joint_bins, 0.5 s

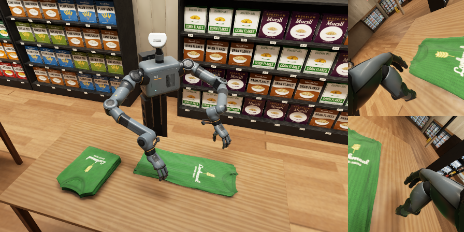R joints 49 63 -58 85 63 -44 24, 698 -309 152, 1 0 -100, 97 23 1, 70, tips 16 3 124, 27 90 124, 6 90 124, -16 90 121. L joints 53 49 -49 85 -141 71 -122, 656 155 153, 0 0 -100, -97 -23 0, 70, tips 17 -3 123, 28 -90 124, 6 -90 124, -16 -90 121. Torso joints 717. Base. Camera 1552 -655 1253, -71 37 -60, 46 89 0

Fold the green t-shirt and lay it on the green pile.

136 115 125 122 148 129 88 185 128 128 128 128 128 128 128 128 128 128 128 128 135 99 118 141 100 176 189 187 128 128 128 128 128 128 128 128 128 128 128 128 128 128 128 128
